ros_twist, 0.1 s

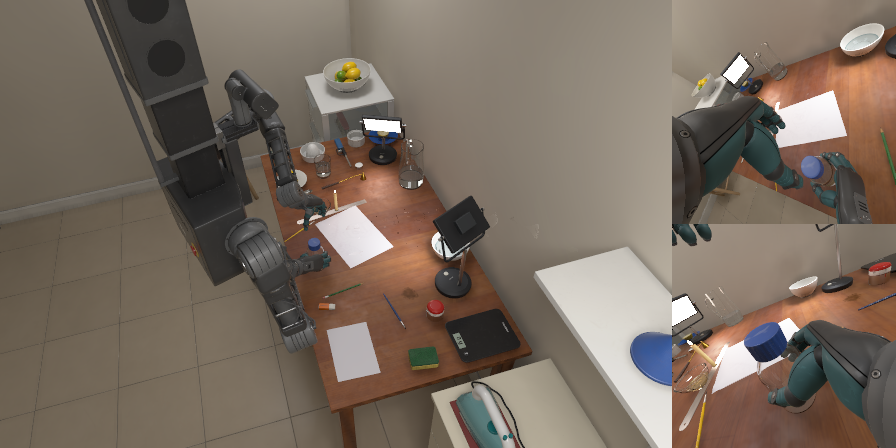R 353 77 821, 47 67 -57, 82 -58 0, 60, tips 15 10 124, 21 83 125, 4 86 125, -12 84 122. L 363 67 1018, -7 3 -100, -94 -34 6, 79, tips 15 0 125, 21 -94 125, 4 -94 125, -12 -95 122. Base. Camera -224 -1161 2388, 34 61 -72, 84 -54 -7

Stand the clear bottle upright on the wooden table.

right_twist: {linear: {x: 0.001, y: -0.009, z: -0.030}, angular: {x: 0.00, y: 0.00, z: 0.00}}
right_gripper: {position: 0.045}
right_thumb: {thumb_x: 0.000, thumb_y: 0.000, thumb_z: 0.000}
right_index: {index_x: 0.000, index_y: 0.000, index_z: 0.000}
right_middle: {middle_x: 0.000, middle_y: 0.000, middle_z: 0.000}
right_ring: {ring_x: 0.000, ring_y: 0.000, ring_z: 0.000}
left_twist: {linear: {x: -0.020, y: 0.024, z: -0.194}, angular: {x: -0.14, y: -0.14, z: 0.02}}
left_gripper: {position: 0.080}
left_thumb: {thumb_x: 0.000, thumb_y: 0.000, thumb_z: 0.000}
left_index: {index_x: 0.000, index_y: 0.000, index_z: 0.000}
left_middle: {middle_x: 0.000, middle_y: 0.000, middle_z: 0.000}
left_ring: {ring_x: 0.000, ring_y: 0.000, ring_z: 0.000}
cmd_vel: {linear: {x: 0.000, y: 0.000}, angular: {z: 0.00}}
